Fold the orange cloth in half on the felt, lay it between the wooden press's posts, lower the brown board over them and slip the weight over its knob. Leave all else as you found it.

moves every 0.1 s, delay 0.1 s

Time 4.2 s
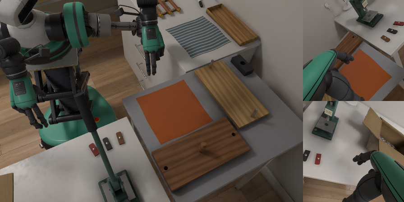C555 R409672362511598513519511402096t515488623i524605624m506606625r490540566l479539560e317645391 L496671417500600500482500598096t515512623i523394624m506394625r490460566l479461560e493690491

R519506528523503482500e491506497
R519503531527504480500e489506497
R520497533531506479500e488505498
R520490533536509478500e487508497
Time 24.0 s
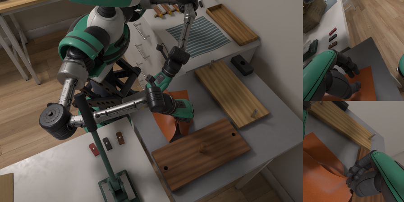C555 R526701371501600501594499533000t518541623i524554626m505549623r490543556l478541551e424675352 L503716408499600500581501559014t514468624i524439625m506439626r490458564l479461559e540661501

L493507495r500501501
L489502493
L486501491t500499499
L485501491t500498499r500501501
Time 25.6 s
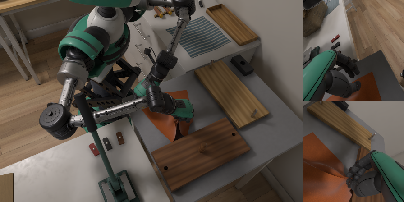C555 R526701371501600501594499533000t518541623i524554626m505549623r490543556l478541551e424675352 L490713400499600499581501559013t515467625i524439625m507439625r490460566l479461560e535659492

L516500507500503500500t500506500i500494500m500494500
L521500509500504500500t500512500i500488500m500488500e506504510
L521500510500505500500t500516500i500484500m500484500e505503508
L520500510500505500500t500517500i500483500m500483500
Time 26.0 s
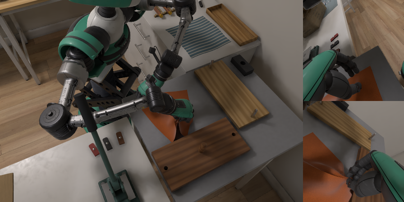C555 R526701371501600501594499533000t518541623i524554626m505549623r490543556l478541551e424675352 L496713402499600499583501556024t515472625i524434625m507433625r490460566l479461560e537661494

L521500510500504500500
L521500509500504500500
L521500509500505500500
L520501509500505500500
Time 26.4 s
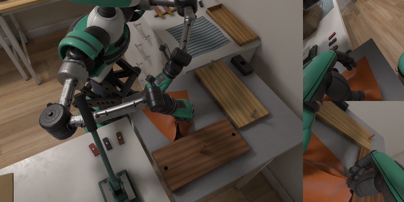C555 R526701371501600501594499533000t518541623i524554626m505549623r490543556l478541551e424675352 L504713406499600499586501551057t515489625i524417625m507417625r490460566l479461560e539663498

L519504509501504500500
L516509507501503500500
L512515506500503500500e502505502
L507518503e502506502
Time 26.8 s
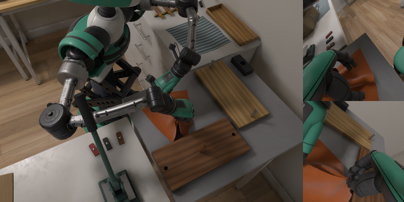C555 R526701371501600501594499533000t518541623i524554626m505549623r490543556l478541551e424675352 L512714410499600499589501545058t515489625i524417625m507416625r490460566l479461560e540666500

L503517501
L500511500
L500504500
hold
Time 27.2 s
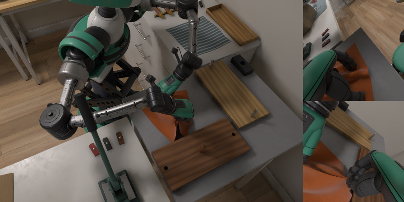C555 R526701371501600501594499533000t518541623i524554626m505549623r490543556l478541551e424675352 L513720410499600499590502544058t515490625i524417625m507416625r490460566l479461560e541668501

hold
Lt500497500i500502500m500502500
Lt500491500i500507500m500507500
Lt500487500i500512500m500512500
Li500512500m500512500
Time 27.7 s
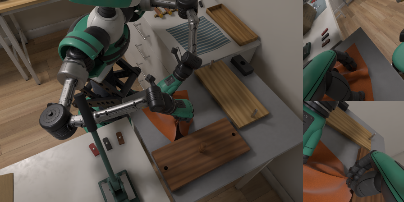C555 R526701371501600501594499533000t518541623i524554626m505549623r490543556l478541551e424675352 L513720410499600499590501544056t515489624i524419625m507418625r490460566l479461560e541668501

Lt500501500i500512500m500512500
Li500513500m500512500
Lt501488498i499505499m499504498r500500499l500500499
L500504501t502470494i498511497m499508496r500500497l500500498
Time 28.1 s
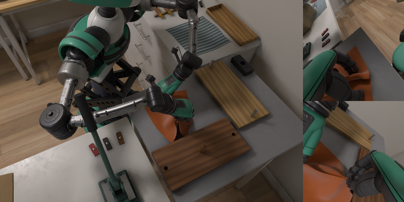C555 R526701371501600501594499533000t518541623i524554626m505549623r490543556l478541551e424675352 L513720410499600499590501544039t515487625i524432626m507434626r490460566l479461560e541668501

Lt504458487i497518493m499514493l501500497
Li498517494r500500497
Lt502482492i499513496m500511496r500500497l501499497
Li499512496m500510497r500500497
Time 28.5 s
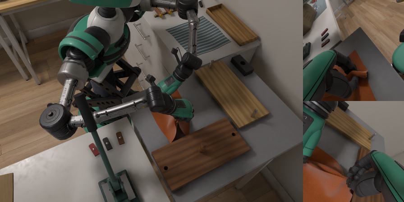C555 R526701371501600501594499533000t518541623i524554626m505549623r490543556l478541551e424675352 L513721410498600499590502544000t516457618i522443622m506444621r490460563l479461557e541669501

Lt502484493i498513496m499510497r500500497l500500498
Lt501485494r500500497l500500498
Lt501488496i498511497m499508498l500500498
L501501501r499499498l500499498
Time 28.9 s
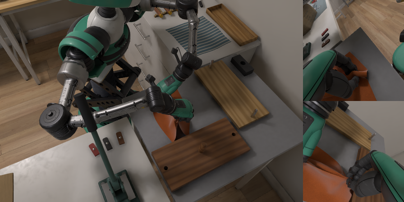C555 R526701371501600501594499533000t518541623i524554626m505549623r490543556l478541551e424675352 L513720410499600499590502544000t517457620i522444624m505447622r491460559l479461554e541668501

Lt501489497
Lr500499499l500499499
L500500501i499511496r500499499l500499499
L499495500t500490496m500508497
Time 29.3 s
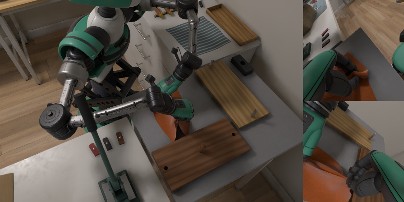C555 R526701371501600501594499533000t518541623i524554626m505549623r490543556l478541551e424675352 L513720410499600499590502544000t517457621i522444625m506447623r490459557l479459552e541668501

L498488500i499512497r500499499l500499499
L496481500r500499499
L495478500
L495481500t500487495i497511496m499508497r499499499
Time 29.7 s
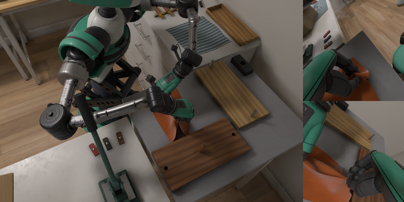C555 R526701371501600501594499533000t518541623i524554626m505549623r490543556l478541551e424675352 L512715410499600499590502544000t517459622i524446625m507449624r490458556l478458551e541667501

L497486500e498491499
L499492500
Lt500486495r500499500
L499500500t500485495
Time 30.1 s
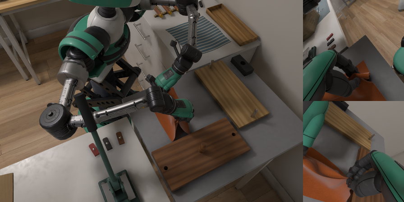C555 R526701371501600501594499533000t518541623i524554626m505549623r490543556l478541551e424675352 L511710410499600499590501544000t517460622i523447625m507450624r490457556l478458551e540663501

Li498511496
Lm499508496
Lt500485494
R499498500 L499497500
R496494498 L494489499500498500500i497512496m498509496
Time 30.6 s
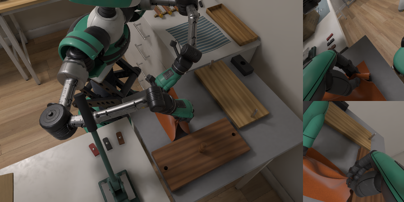C555 R526701371501600501594499533000t518541623i524554626m505549623r490543556l478541551e424675352 L511710410499600499590502544000t517459623i524447626m507449625r490457556l478458551e540663501

R492488496 L487479498500495500500
R488483494 L480468497500493500500t500484494i497512495m499509495e495479500
R486480494500499500500 L477462497500491500500e493473501
R487480494499499500500 L477461497499491501500t500483493
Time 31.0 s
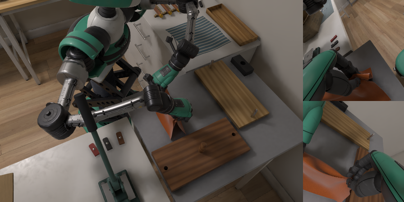C555 R524697369501600501594499533000t518541623i524554626m505549623r490543556l478541551e422674352 L507703409499600499587501549000t517460623i523448626m505451625r490457556l478458551e539659501

R492487497498499502500 L482470500499491502500i497512495
R508504504497500506500 L501494506497494506500
R524520512496500509500 L521517512496498508500
R535528517495500510500 L535528517495500510500
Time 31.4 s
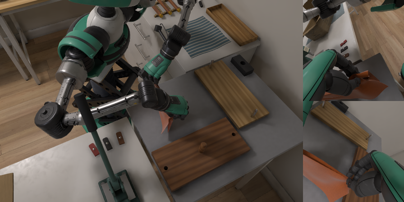C555 R521692368498600499594502534000t518541623i524554626m505549623r490543556l478541551e423673352 L500692409496600497581505559000t517460623i523447626m507451625r490457556l478458551e538653504

R539527519495500509500 L539526520496500510500e514531528
R539524520495500508500 L539524521496500509500e511529528
R538523520495500508500m500494497 L538524520495500509500e508529525
R539524520494500510500 L538525520495500510500e506532523
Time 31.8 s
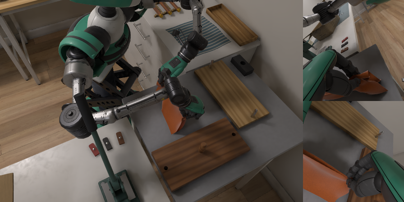C555 R535703375485599492593517534000t518540623i524554626m505549623r490543556l478541551e443674353 L515702416483598491579519558000t517460623i523447626m507451625r490457556l478458551e544666515

R539523520494500510500 L539524520495500511500e503530520
R537521519494500509500 L537523519495500510500
R533517517494500508500 L533518517495500509500
R527513515495500507500 L527513514497500507500e499525506
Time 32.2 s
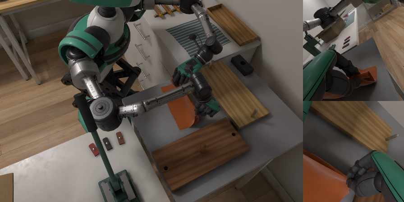C555 R550713383471594485589533532000t518540623i524554626m506549623r490543556l478541551e464674360 L530712424469594483575535556000t517460623i523447626m507451625r490457556l478458551e546678523

R521509511497500505500 L521510511498500505500
R512505506 L511506506
hold
L499499500
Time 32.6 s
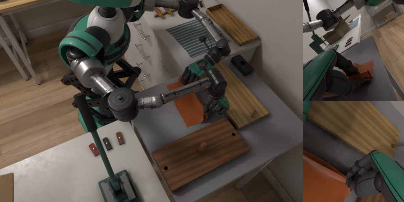C555 R559717387463591481586541530000t518540623i524554626m506549623r490543556l478541551e476674368 L538716428462590479572543554000t517460623i523447626m507451625r490457556l478458551e546686525

hold
hold
R500499500t499513495i498489496m500496498 Lt500485494i498511496m499507496
Rt498503498i499498499m501504500r500499503l501499502 L500499500t499495498i500501499m499497499r500501502l500500502
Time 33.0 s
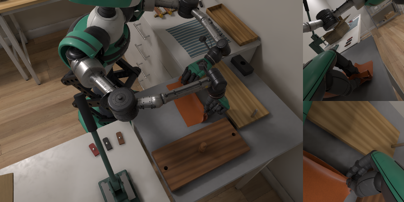C555 R559717387464591481586541530000t518540623i524554626m506549623r490543556l478541551e476674368 L538716428462590480572543555000t517460623i523447626m507451625r490457556l478458551e546685525

R500498500t497489501i500511500m501516502r500499504l501498506 L499498500t498510500i500488500m500484500r500502507l501503504
R500498500t497482502i499515501m500521502r500498508l500498505 L499497500t497517501i500483500m499483500r500502506l501502506
R500497500t498482502i500516500m500519502r500499504l500499503 Lt498519502i499484500m500482501l500501504
R500497501500500499500t499490500m500509500l500500502 L501497501t499511501i500490499m500490501r500500502l500500502
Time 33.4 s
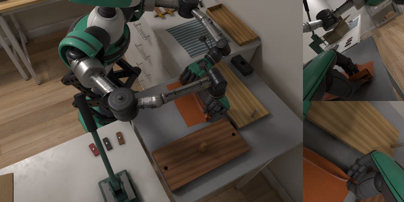C555 R559716387464591481586541530016t516532624i524562626m506563625r490541561l478539556e476674368 L538716428462590480572543555014t516467623i524438626m507438624r490459561l479461555e546685525

R504496503500499496500t500497500r500500502 L505496503500500496500t500504500i500496499r500500502l500500502
R508494505501499492500r500499503l501500502e496497497 L509493505501500492500i500499500m500499500r500500502
R512491506503499488500r500500502 L512491507502499488500r500500502
R512489507503499486500r500500502l501500502 L512489508503498486500l501500501
